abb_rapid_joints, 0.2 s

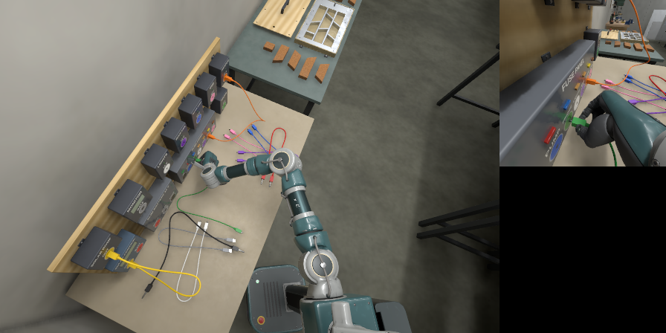R joints 86 85 -120 84 -143 60 -21, 430 -686 85, 50 -25 -83, -47 -88 -2, 0, tips 15 38 122, 16 60 125, 7 45 63, -10 43 56, -22 42 50. Torso joints 781. Base. Camera 331 -169 1211, -11 -39 -91, -99 9 9
MoveAbsJ [86.1,85.4,-119.7,83.8,-142.8,60.4,-21.1], vmax, fine, tool0;
g_MoveTo 0.0;
Set_thumb [14.7,38.5,122.4];
Set_index [15.6,60.1,125.1];
Set_middle [6.8,44.8,62.8];
Set_ring [-10.2,42.9,55.6];
Set_little [-22.1,42.4,50.5];
Set_torso [780.8];
Set_base [0.0,0.0,0.0];

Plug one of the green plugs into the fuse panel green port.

MoveAbsJ [86.0,83.7,-119.4,82.3,-141.3,61.6,-20.7], vmax, fine, tool0;
Set_thumb [21.7,75.5,101.4];
Set_index [25.9,16.3,96.8];
Set_middle [6.7,44.8,62.9];
Set_ring [-10.3,42.8,55.4];
Set_little [-21.6,42.4,50.6];
Set_base [0.1,0.0,0.0];
